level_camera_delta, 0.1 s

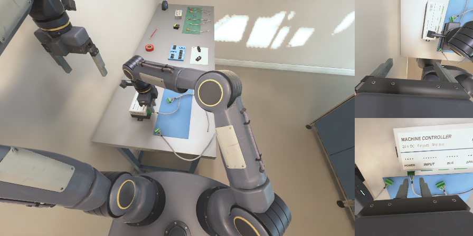R -117 553 422, 13 99 -1, 10 0 100, 29. L -289 299 373, 0 100 0, 99 0 -13, 110. Camera 1472, 0 84 54, 100 0 0

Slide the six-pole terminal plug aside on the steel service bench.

R522489523499485503513 L500500500500500500500
